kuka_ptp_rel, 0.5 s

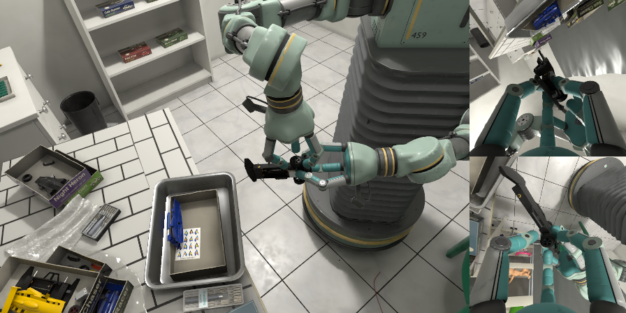R joints 96 53 -81 80 -124 127 44, 527 -355 997, -5 17 -98, -51 84 18, 36, tips 0 -26 147, 22 13 146, -22 13 147. L joints 51 -15 -46 64 -110 52 25, 517 -339 955, 4 -99 -15, 100 5 -3, 7, tips 0 18 146, 6 -5 144, -7 -5 143. Torso joints 310. Camera 948 -372 1468, -65 -17 -74, -16 98 -8

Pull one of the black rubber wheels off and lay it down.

R: PTP_REL {A1 -0.52, A2 -0.01, A3 0.17, A4 0.16, A5 0.06, A6 -0.51, A7 0.37}
R: GRIP(34.9)
R: SET_thumb({thumb_x 0.0, thumb_y 2.6, thumb_z 0.0})
R: SET_index({index_x -1.6, index_y -1.1, index_z 0.0})
R: SET_middle({middle_x 2.1, middle_y -1.3, middle_z 0.1})
L: GRIP(0.0)
